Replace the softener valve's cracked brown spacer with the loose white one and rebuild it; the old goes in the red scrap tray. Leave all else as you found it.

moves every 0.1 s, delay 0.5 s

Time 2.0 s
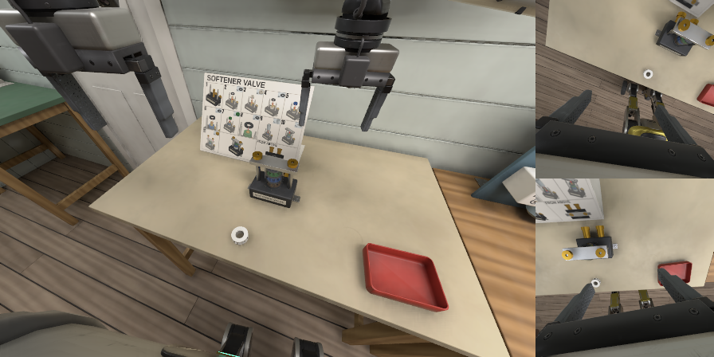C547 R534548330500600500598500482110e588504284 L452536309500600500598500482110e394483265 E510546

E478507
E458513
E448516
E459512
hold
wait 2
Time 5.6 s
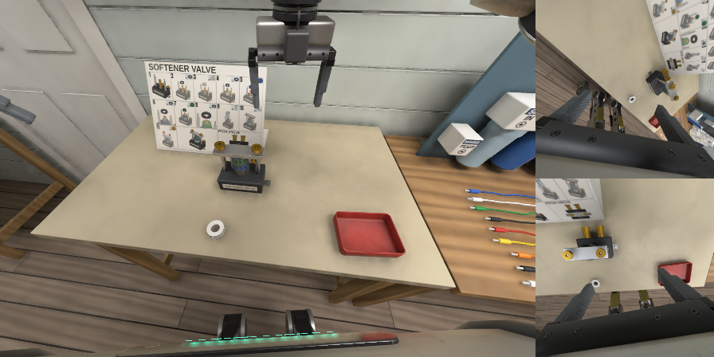C551 R511546335500600500600500504110e574503302 L395550309542589520575454548110e371526231 E497550

L520512524497507504500e509501536
L519509523497507506500e510496533
L517505522498507508500e511492531
L515502521499507510500e512488530
Re500500500 L512499520499507511500e513484528
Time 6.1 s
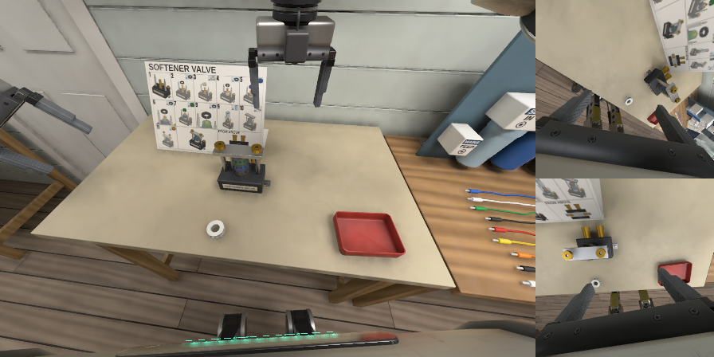C551 R511546335500600500600500504110e574502302 L403563321548587510576453544110e373535248 E497550

L509496518499506511500e514483524
L506494516500505512500e513481520
L503492514501504512500e512481517
L501490513501503511500e512482515
L499490512501502510500e511483512
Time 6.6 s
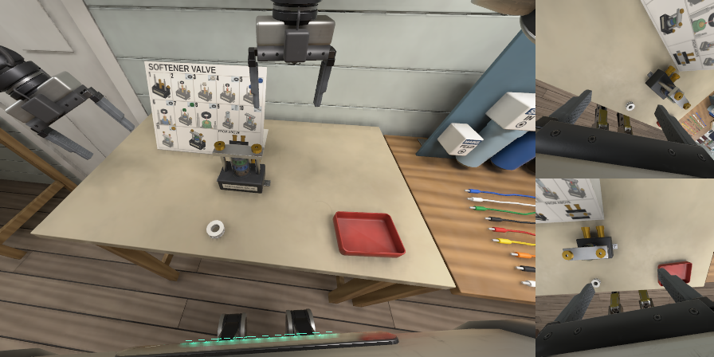C551 R511546335500600500600500504110e574503302 L413567334536593500588466534110e380530266 E497550

L498490510501501510500e510484509
L497490508501501509500e509485508
L497491506501501507500e507488505
L498493504501500505500e505491504
L499496503501500504500e503495502
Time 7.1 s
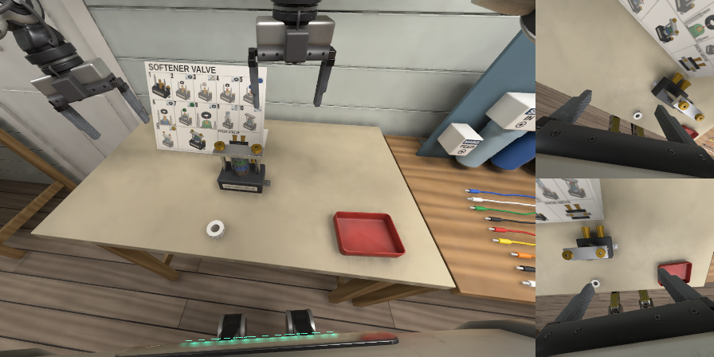C551 R511546335500600500600500504110e574502302 L415562342515599498595486527110e387520275 E497550

L499498502e502496501
hold
hold
hold
R498501501500510500460 L500500500
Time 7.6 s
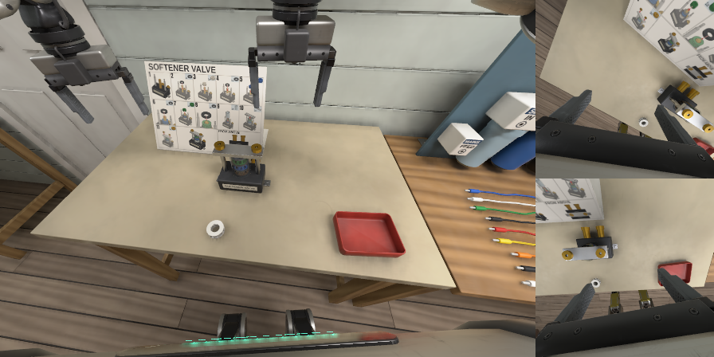C551 R511546335500600500600500504110e574502302 L414558345501600500597499525110e390514278 E497550

R496502501500523500460
R494504502500538500460
R492505503500549500469
R491506503500555500500
R491506503500557500500
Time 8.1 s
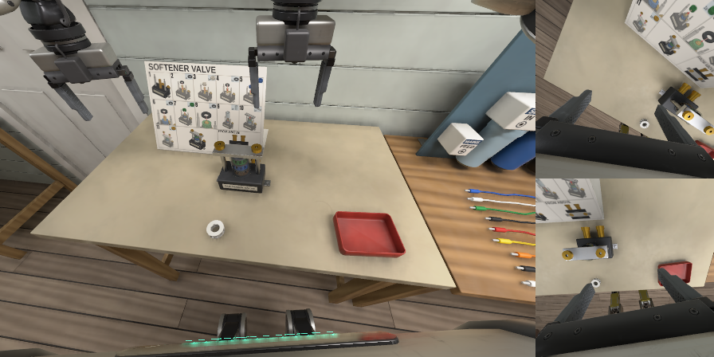C551 R511546335500600500600500498108e574502302 L413557346500600500597500525110e391513278 E497550

R491506503500557500500e490492499
R490505503500557500500e489491498
R490504503500557500500e489493498
R491505503500557500500e489495499
R491505504501557500500e489494498
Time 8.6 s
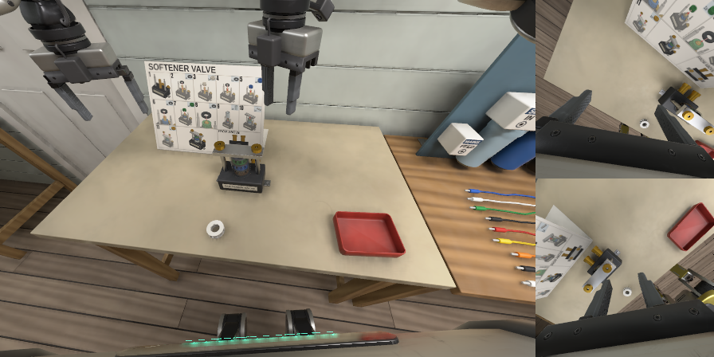C551 R507549337500600500560500420046e569501302 L413557346500600500597500525110e391513278 E497550

R490505503501557500500e488493498
R490505503500557500500e487494498
R491506503500557500500e487495498
R491506504500556500500e487495498
R490505504500557500500e486495497
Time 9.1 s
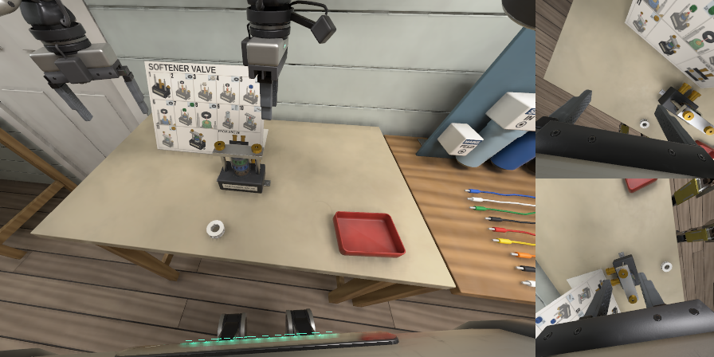C551 R501552339500600500458500409046e563497301 L413557346500600500597500525110e391513278 E497550

R491505503500557500500e485495497
R491506503501557500500
R491506503501557500500
R491507502500556500500
R492507503500554500500
